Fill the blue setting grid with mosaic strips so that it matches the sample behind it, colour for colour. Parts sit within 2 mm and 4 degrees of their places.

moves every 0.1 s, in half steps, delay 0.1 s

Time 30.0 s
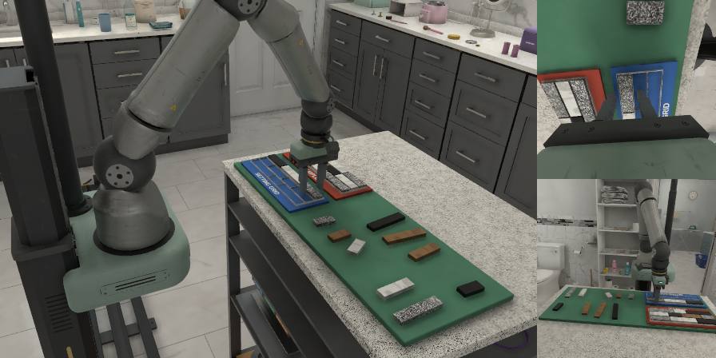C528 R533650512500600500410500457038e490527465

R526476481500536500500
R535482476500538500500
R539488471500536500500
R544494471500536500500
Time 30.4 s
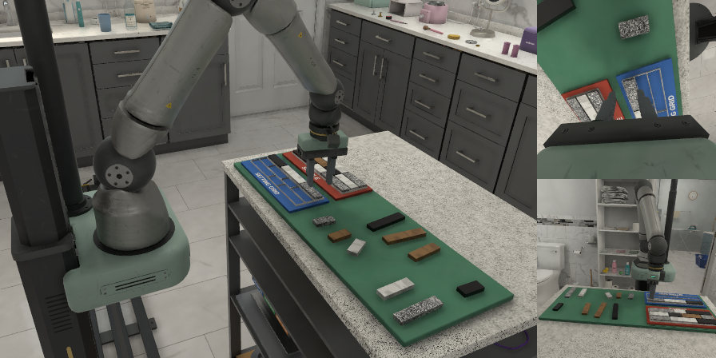C528 R539645508500600500402500480038e488525464

R542498470500538500500
R542498470500538500500
R542500470500536500500
R542500470500536500500
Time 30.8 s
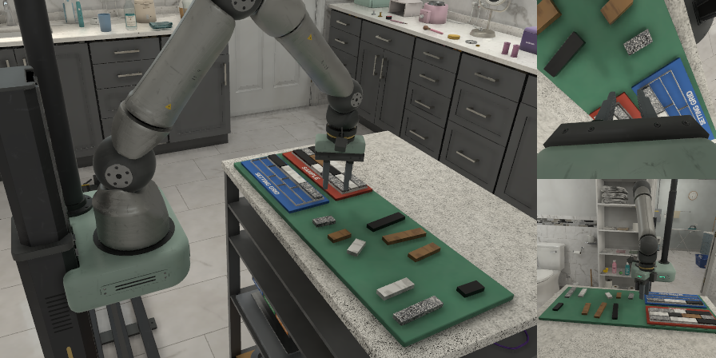C528 R548644502500600501400500509038e490527463

R543500469500536500500
R542500470500536500500
R542502470498536499500
R542502470498536499500
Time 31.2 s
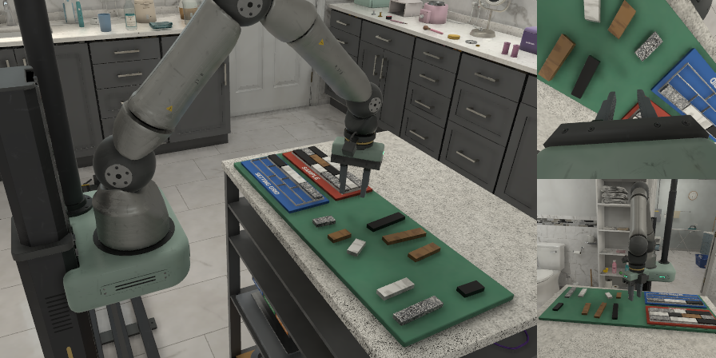C528 R557644495500600501407500536038e494529462

R542502470500538500500e519516491
R542504470500538500500
R542508470500536500500
R538512473500536500500
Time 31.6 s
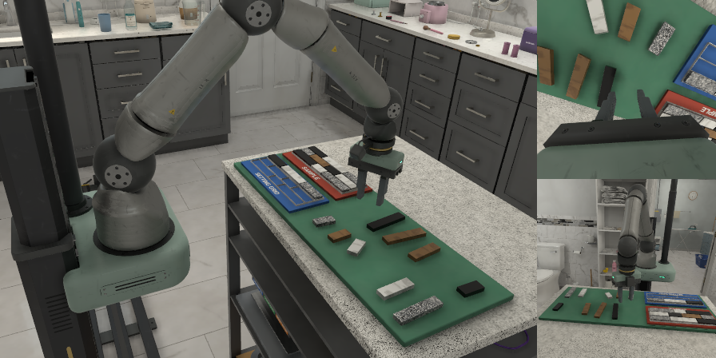C528 R566644488500600500421500561038e498533461

R533518475500536500500
R525520483500532500500
R518516488501528498500
R510510493501518498500
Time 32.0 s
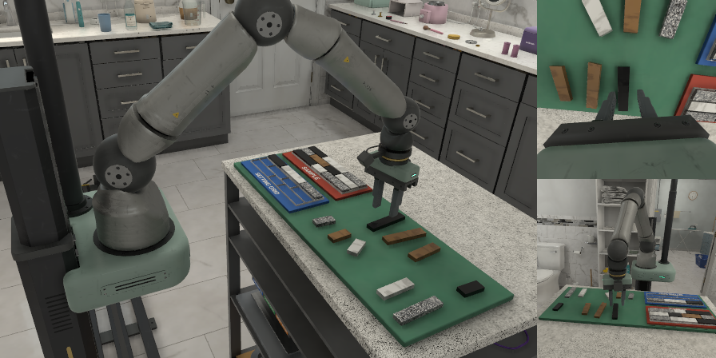C528 R574648483499600500440499580038e503537461

R503506497500508500500
hold
hold
hold
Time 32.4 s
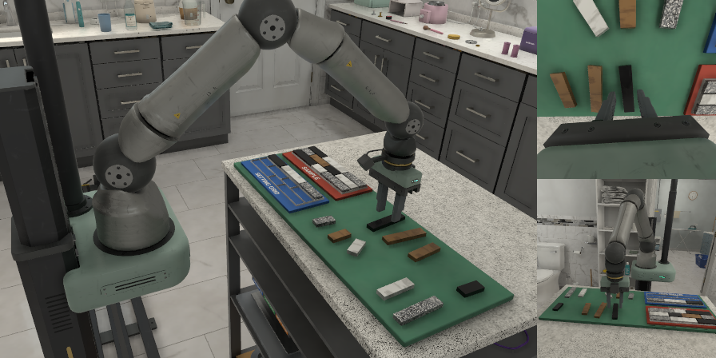C528 R575649482500600500447499585038e504538462

R500500500
R500502500
R499514502
R497524503
R497522503
R499512502
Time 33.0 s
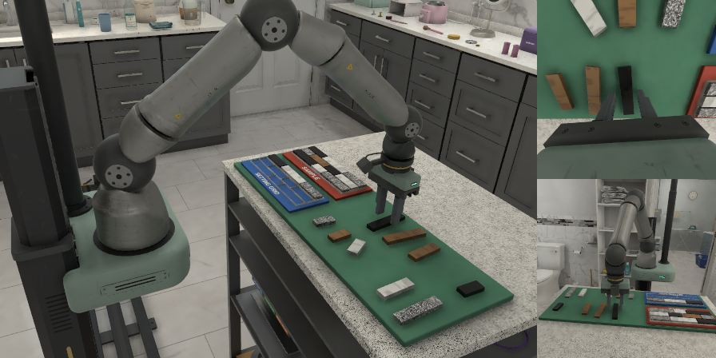C528 R575652482500600500447500585038e505539462

R500506500
hold
hold
hold
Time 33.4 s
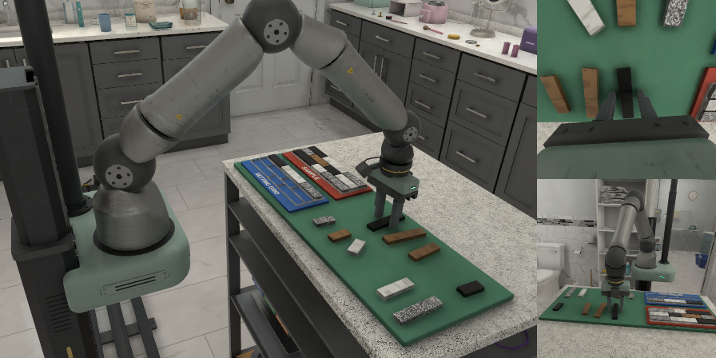C528 R574654482500600500447500585038e506540462

R500500500500500500462
hold
hold
hold
R497490501500496500500
